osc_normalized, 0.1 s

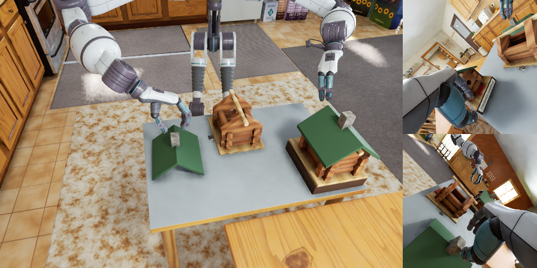R 757 -154 169, 27 22 -94, -20 97 17, 46, tips 22 25 153, 30 91 154, 6 91 154. L 555 442 173, 31 14 -94, -89 38 -24, 36, tips 22 -30 153, 30 -86 154, 5 -86 154. Base. Camera 1473 -38 823, -72 -2 -69, -2 100 0

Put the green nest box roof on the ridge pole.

[0.000, -0.004, -0.006, 0.000, 0.000, 0.000, 0.22, 0.000, 0.000, 0.000, 0.000, 0.000, 0.000, 0.000, 0.000, 0.000, 0.000, 0.000, 0.000, 0.000, 0.000, 0.000, 0.40, 0.000, 0.000, 0.000, 0.000, 0.000, 0.000, 0.000, 0.000, 0.000, 0.000, 0.000, 0.000]
